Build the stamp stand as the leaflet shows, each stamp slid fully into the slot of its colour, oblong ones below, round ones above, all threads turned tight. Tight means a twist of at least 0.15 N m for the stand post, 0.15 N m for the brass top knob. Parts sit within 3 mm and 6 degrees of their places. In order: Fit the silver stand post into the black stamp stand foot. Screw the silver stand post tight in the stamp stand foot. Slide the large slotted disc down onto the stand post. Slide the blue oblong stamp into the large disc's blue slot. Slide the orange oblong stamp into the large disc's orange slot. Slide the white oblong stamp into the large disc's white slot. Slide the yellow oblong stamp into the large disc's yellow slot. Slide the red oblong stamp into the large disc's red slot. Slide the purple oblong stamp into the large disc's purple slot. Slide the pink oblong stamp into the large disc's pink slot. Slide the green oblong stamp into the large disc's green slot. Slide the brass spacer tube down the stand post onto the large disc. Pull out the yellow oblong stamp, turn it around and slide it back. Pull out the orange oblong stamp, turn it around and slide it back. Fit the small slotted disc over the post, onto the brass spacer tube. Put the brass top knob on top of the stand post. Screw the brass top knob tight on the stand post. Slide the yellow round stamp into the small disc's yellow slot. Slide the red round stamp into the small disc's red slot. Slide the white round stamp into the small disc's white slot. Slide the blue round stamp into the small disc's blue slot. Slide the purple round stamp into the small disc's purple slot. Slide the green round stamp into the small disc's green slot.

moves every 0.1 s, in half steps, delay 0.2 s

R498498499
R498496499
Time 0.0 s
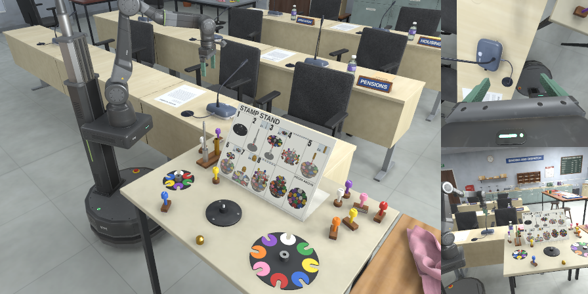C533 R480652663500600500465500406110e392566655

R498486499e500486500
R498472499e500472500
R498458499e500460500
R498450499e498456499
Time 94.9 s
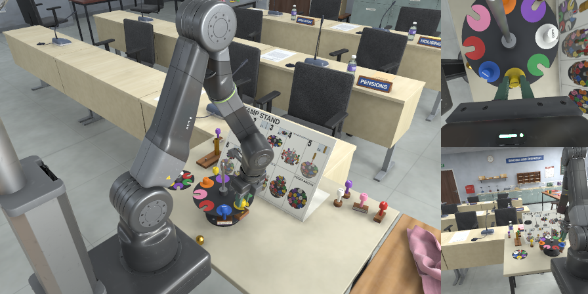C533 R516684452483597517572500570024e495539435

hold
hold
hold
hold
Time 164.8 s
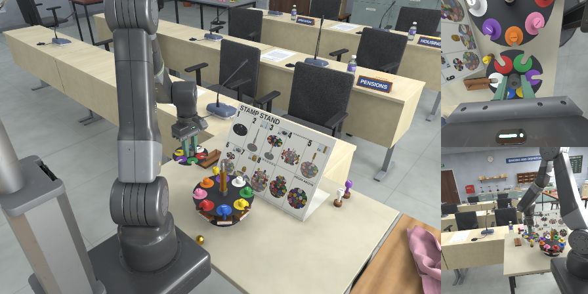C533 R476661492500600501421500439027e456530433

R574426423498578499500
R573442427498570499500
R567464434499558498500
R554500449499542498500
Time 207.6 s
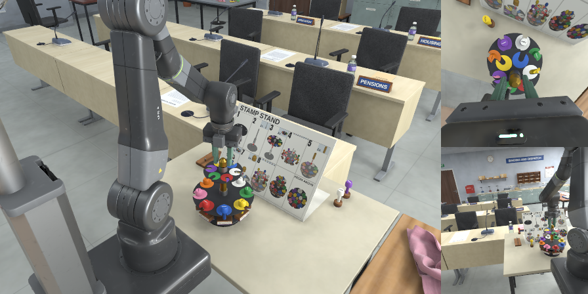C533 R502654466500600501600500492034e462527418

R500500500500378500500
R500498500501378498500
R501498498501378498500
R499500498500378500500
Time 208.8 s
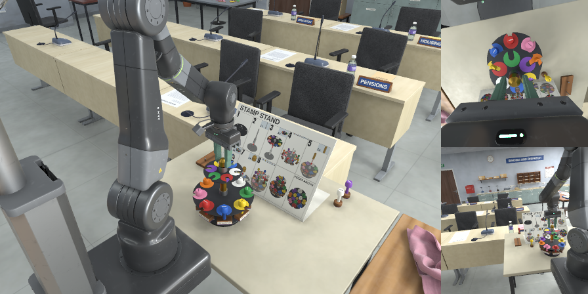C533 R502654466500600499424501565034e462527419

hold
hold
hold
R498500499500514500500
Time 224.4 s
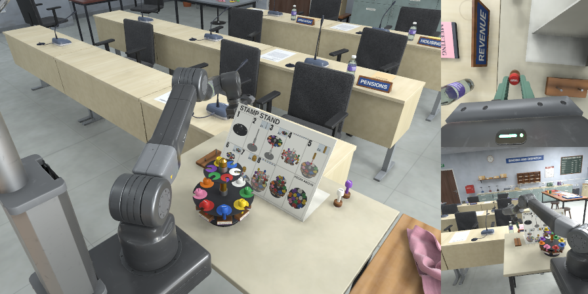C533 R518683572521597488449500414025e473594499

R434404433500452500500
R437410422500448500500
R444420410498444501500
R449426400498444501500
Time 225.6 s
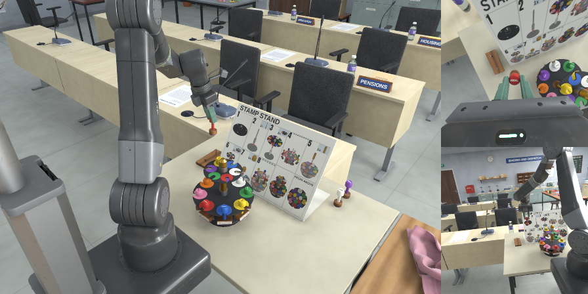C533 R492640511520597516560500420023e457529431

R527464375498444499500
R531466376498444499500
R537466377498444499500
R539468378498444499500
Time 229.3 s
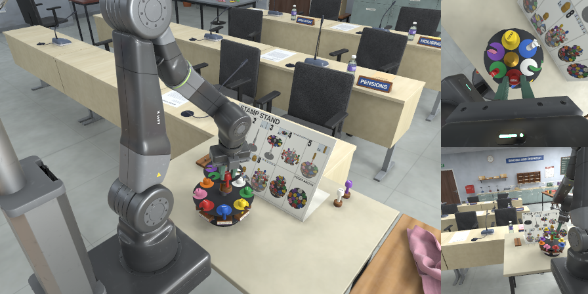C533 R505659456493597523596500529034e465526413

hold
hold
R500484500
R504468499500500500514
R519464497
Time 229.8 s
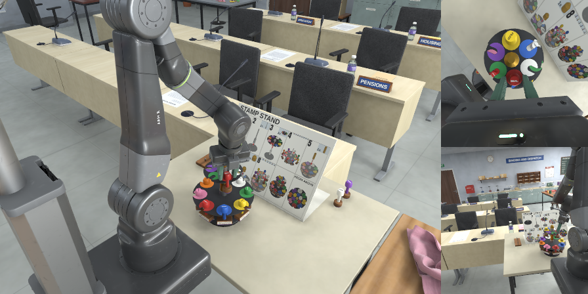C533 R505658456492597523596500529034e464526412

R540472497
R574488496502498501500
R605502494504496501500
R624514494506496502500
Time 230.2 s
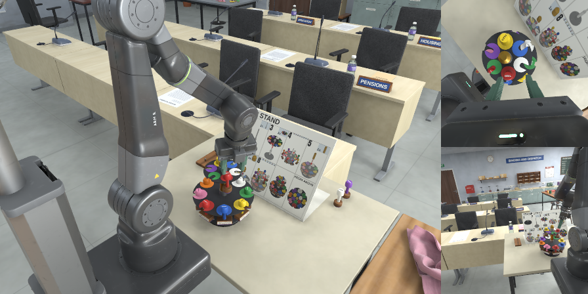C533 R514652455492597524595500530048e465526411

R631520491508496502500
R631522491508494502500
R631522493508494502500
R630524495506494502500
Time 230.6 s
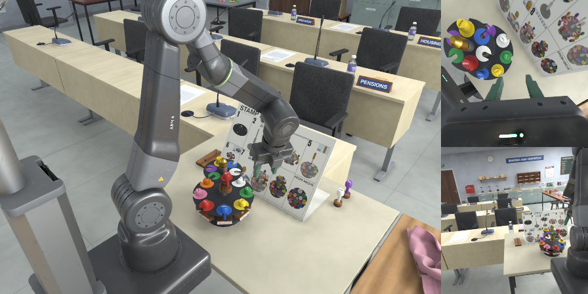C533 R541656453489595529594501534048e486532419

R632526498506494500500
R630526501508494500500
R627528507508496502500
R621536520508496502500
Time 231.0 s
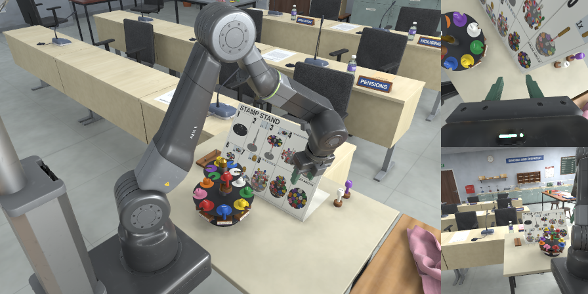C533 R569662453486593533592500538048e510543422

R614544536508494502500
R598556557508494502500
R581564575508494502500
R561568586506496500500
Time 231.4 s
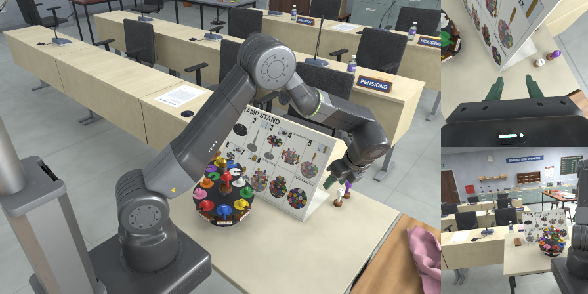C533 R594671460482591537591501542048e530562427

R545564583504498499500
R524550563
R510534538
R501514517
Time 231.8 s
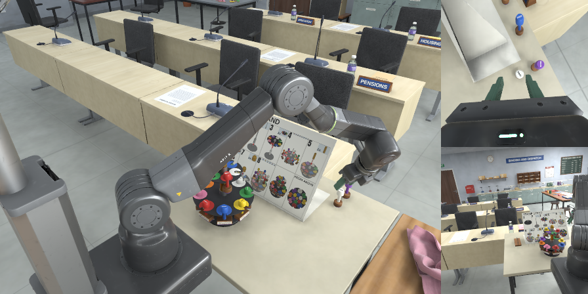C533 R605685475479590539589501545048e541580436

hold
R496498501
hold
hold
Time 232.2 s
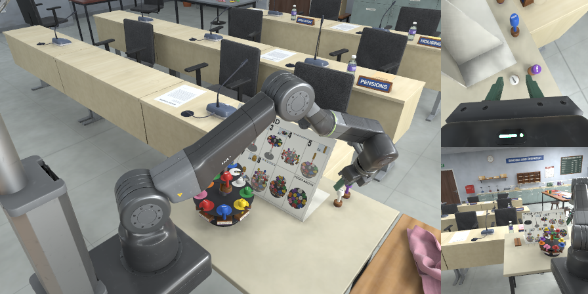C533 R606687477480590540590500544048e541582437

hold
R496496501
hold
hold
hold
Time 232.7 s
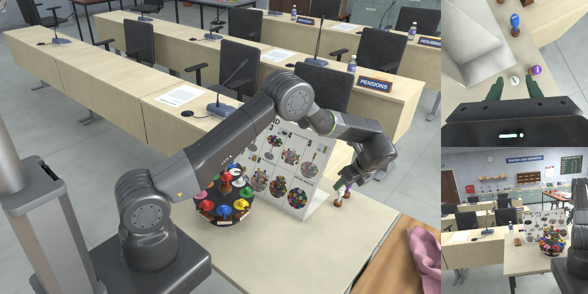C533 R605687478480590540590500544048e541582438

R497512497
R497526495
R497532497
R498528499500500500460
R496518499500500500460
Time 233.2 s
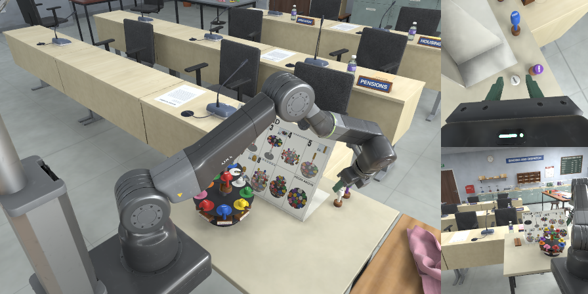C533 R605691477480590540590500544048e542584438

R498504499500500500460
R498498499500500500462
hold
hold
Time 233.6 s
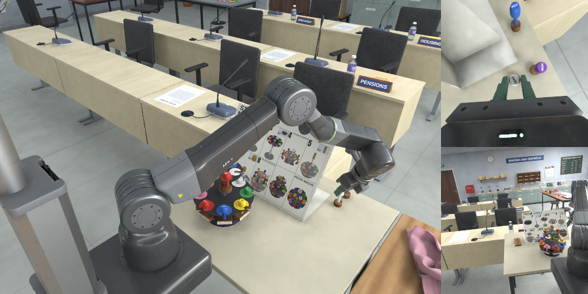C533 R605694477480590540590500544024e543586438

R496494499
R494484492
R489472480501498498500
R478456454501490498500
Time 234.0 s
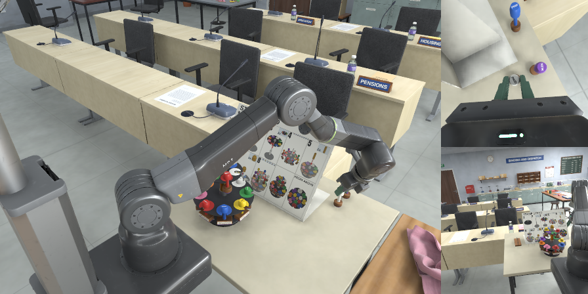C533 R605693476480590540590501544024e543585438

R462442429500480500500
R445430416499466502500
R426426417499456502500
R403428437500450500500
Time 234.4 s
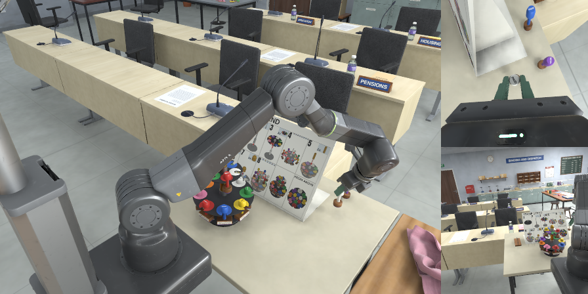C533 R598682463475590537583500556024e538573430

R386434464498448499500
R374442489498448501500
R368448502499450502500
R366452510499450502500
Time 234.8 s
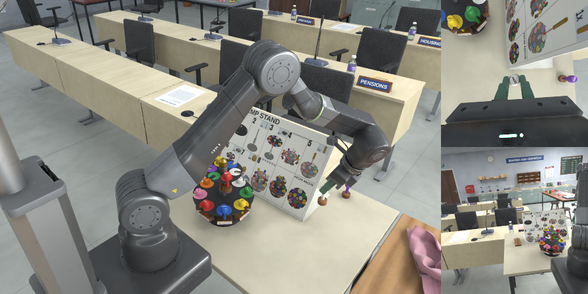C533 R576668454464590525557500582024e525557428

R365454514499450502500
R366458518500448500500
R367460521500450500500
R374464520499460502500
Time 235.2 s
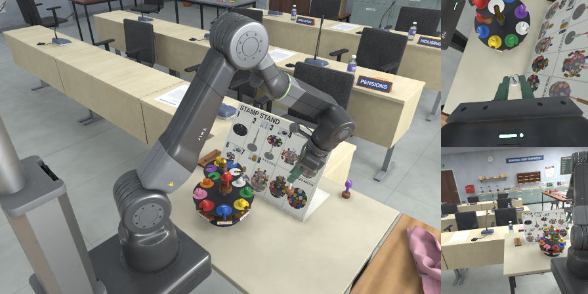C533 R548659457457590511524500597024e507544430

R387470518499472502500
R420484513500484500500
R450496507
R477502502499498502500
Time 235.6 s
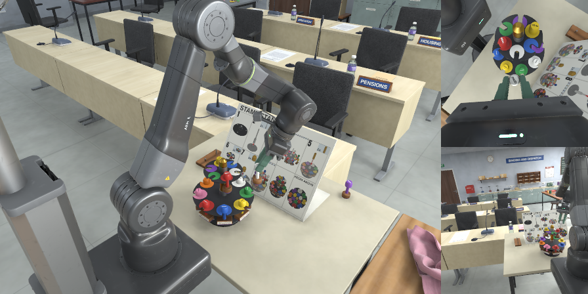C533 R525653461456590501502500600024e491536431

hold
hold
hold
hold
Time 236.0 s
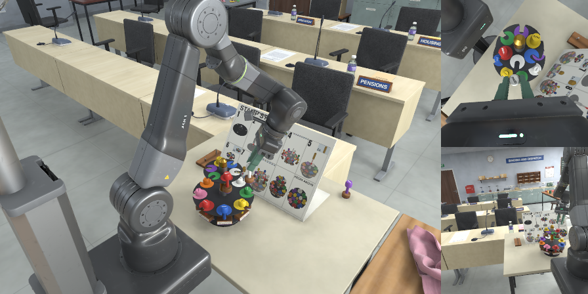C533 R523654461455590500501500600024e490536431

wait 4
R487504501
R476510504
R467512505
R465510507
R463508506
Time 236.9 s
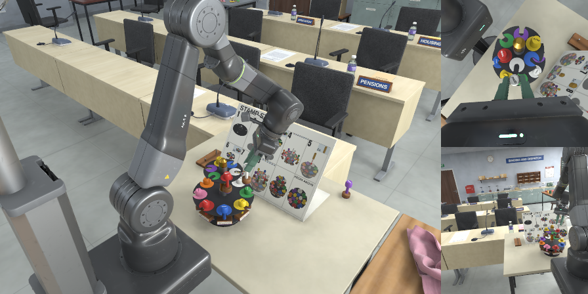C533 R519656462456590500501501600024e488535431

R465508507
R476512504
R489512501500500500510
R498508499
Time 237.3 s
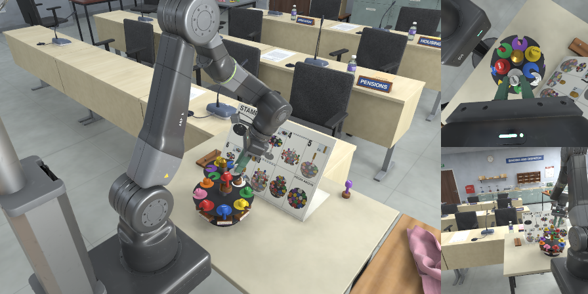C533 R512658464456590500501500600024e486535432

hold
hold
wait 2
R498482499
R502464501500500500514
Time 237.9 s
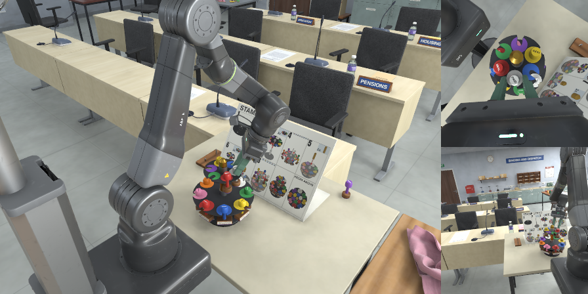C533 R512659464456590500501501600034e486535433

R516456509
R535458522501500498500
R563460543501498496500
R588462558500498494500
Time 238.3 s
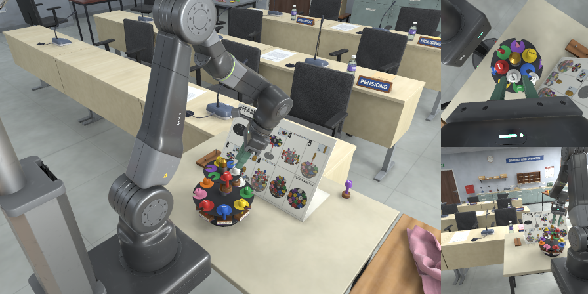C533 R516651466456590500501500600048e484534430

R605466569501498490500
R610470573501496488500
R610472573501496488500
R610472573499496487500
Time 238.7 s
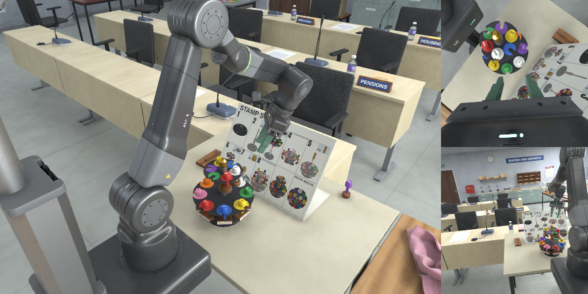C533 R537643480462592500499500600048e493540438

R610472573501496488500
R610472573501496488500
R613478571502496486500
R612492573502496486500
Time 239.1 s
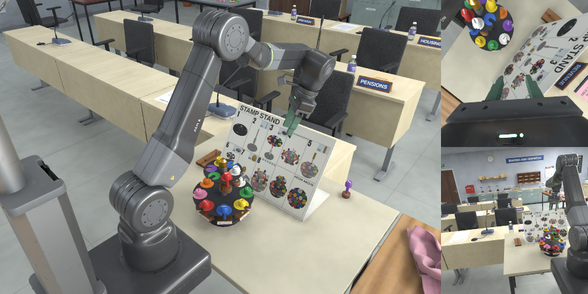C533 R561637496470595498496500600048e505551448

R607520570502496486500
R599552563501496488500
R574588548501496488500
R549616533502496486500
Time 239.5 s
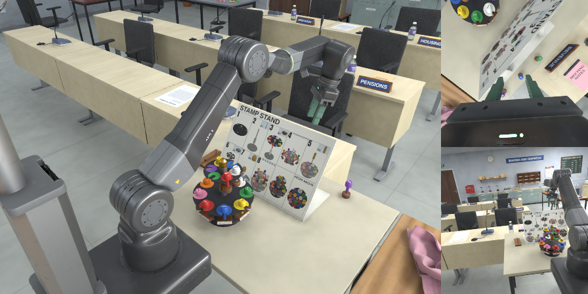C533 R584641510479598498493501600048e519572461

R524630517502496486500
R509634507504496487500
R502632501503498490500
R499622498502498492500
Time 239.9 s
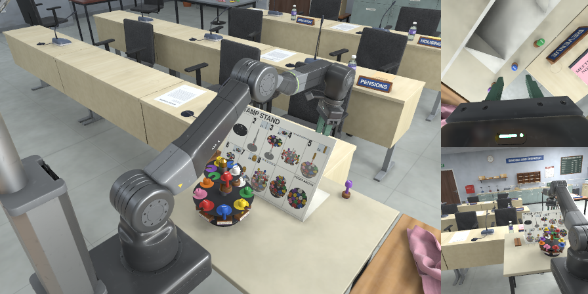C533 R592667515487599498490500599048e524585467

R498592499
R496556499
R496524499
hold
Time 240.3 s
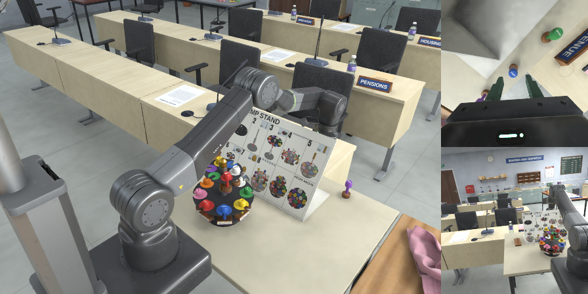C533 R592687515491600499489500599048e525591469

R498498499
hold
R499502498
R499512496
R500524494
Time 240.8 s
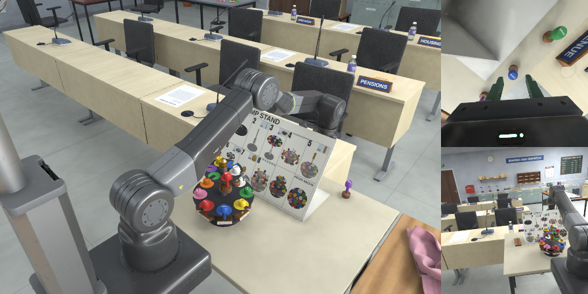C533 R592688515491600499489500599048e526592469

R500532494
R497530495500500500460
R497516497500500500460
R498504499500500500460
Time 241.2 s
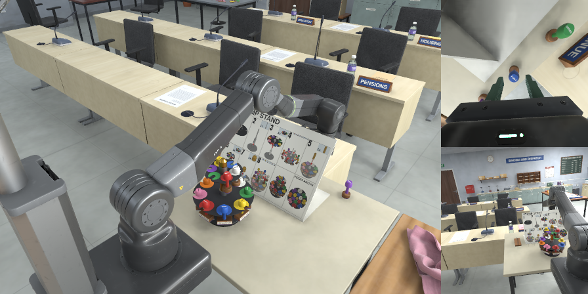C533 R592694514491600499489500599048e527595470

hold
R498498499500500500471
hold
R498496499
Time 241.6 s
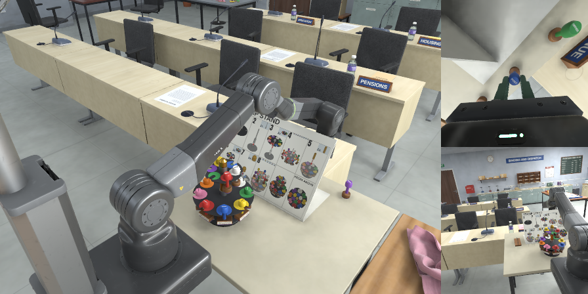C533 R592695514490600499489500599024e527595470

R499482498
R499460498
R499426498501498498500
R498398499500494500500
R498376499500490500500
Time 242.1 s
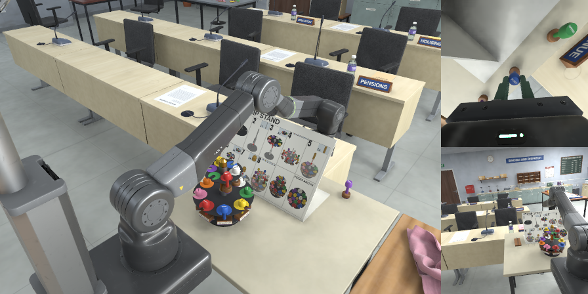C533 R592690514491600499489500599024e525590469

R498370499500486500500
R496366499500482500500
R492368498498482501500
R480370496498482501500
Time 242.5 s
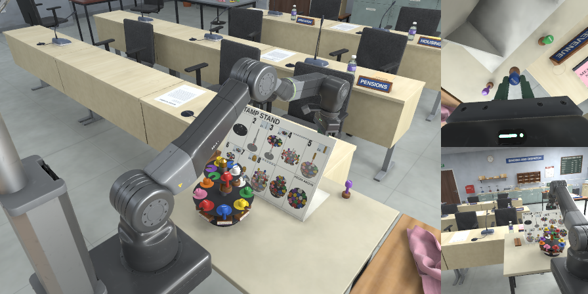C533 R592664514491600499481500598024e521579465

R464374496500482500500
R439384495500480500500
R418398496500480500500
R398424494500482500500
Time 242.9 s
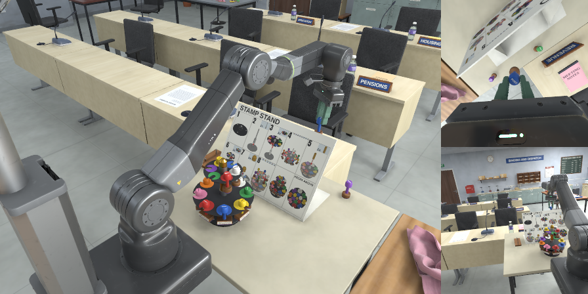C533 R586637514492600497467500595024e514567461

R380448491499482502500
R372462483499482502500
R375466473500482500500
R379466458500482500500
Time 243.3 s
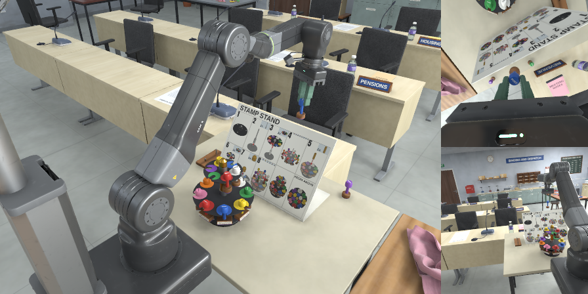C533 R564622512492600496454500589024e496549454

R387466445499480502500
R398478434499482502500
R412500427499484502500
R426538429500484500500
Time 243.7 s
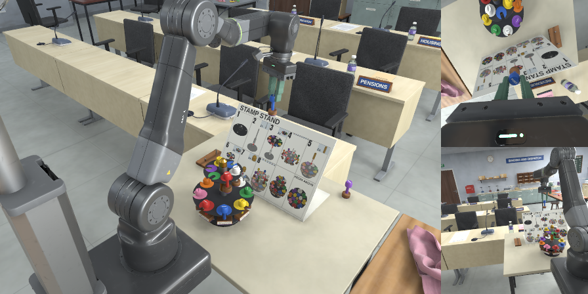C533 R539616503493600495442500582024e479535439

R436576438500482500500
R448604450499482502500
R459614459500484500500
R472614467500488500500
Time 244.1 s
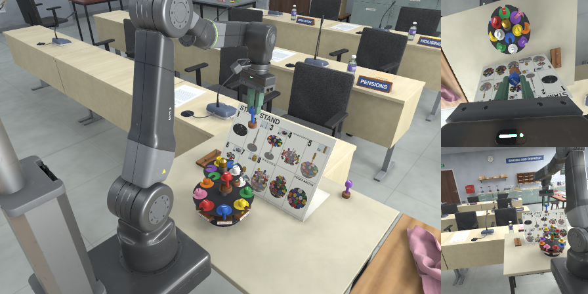C533 R524627489493600494433500574024e471531430

R477606473500492500500
R484580483
R491548489
R495520495
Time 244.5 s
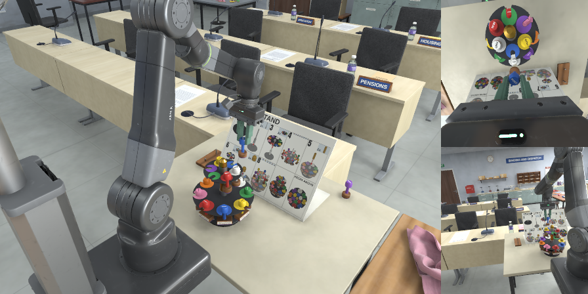C533 R518650483493600493427500568024e474533436

hold
hold
hold
R493504490
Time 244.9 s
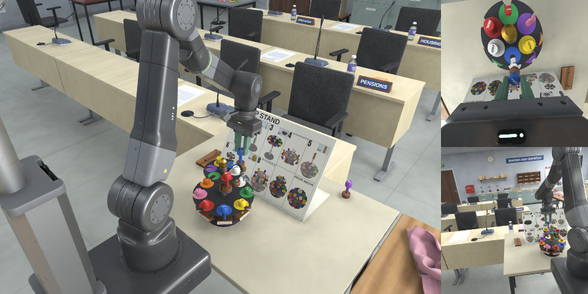C533 R517655482494600493427500568024e474533437

R485508481
R478510475
R475510472
R475508472
R476508475
